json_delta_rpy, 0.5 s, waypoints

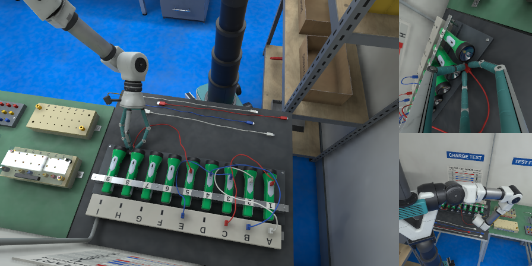R 295 -536 821, 66 -39 -64, -56 32 -77, 12, tips 0 -7 198, 15 6 199, -14 5 199. Base. Camera 668 -429 1594, -39 17 -91, 40 92 0

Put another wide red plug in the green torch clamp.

{"arm": {"position": {"x": -0.4, "y": 0.8, "z": 1.6}, "rotation": {"roll": 0.1, "pitch": 0.1, "yaw": 0.0}, "grip": 0.20, "thumb": {"thumb_x": 0.0, "thumb_y": -10.9, "thumb_z": 1.0}, "index": {"index_x": 8.3, "index_y": 9.2, "index_z": 1.0}, "middle": {"middle_x": -6.9, "middle_y": 8.6, "middle_z": 0.7}}, "base": {"forward": 0.0, "left": -0.1, "turn_left": 0.0}}
